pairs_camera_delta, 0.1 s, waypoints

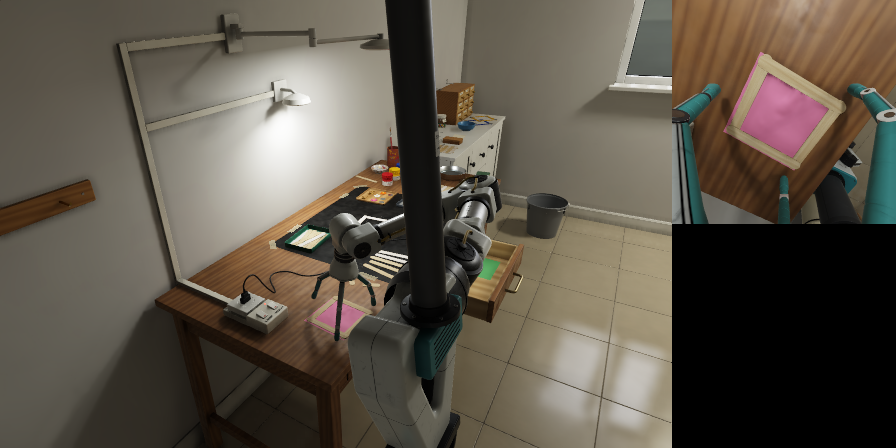R 16 267 1313, -4 86 51, 79 34 -51, 175, tips 0 -107 193, 93 54 193, -93 54 193. Base. Camera 1612, -4 -89 -45

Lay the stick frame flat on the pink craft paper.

position x=+0 y=-9 z=-5 rotation rx=-0.3 ry=-0.1 rz=-0.1 thumb thumb_x=+0 thumb_y=+0 thumb_z=+0 index index_x=+0 index_y=+0 index_z=+0 middle middle_x=-1 middle_y=+0 middle_z=+0 | base forward=+0 left=-1 turn_left=+0.0
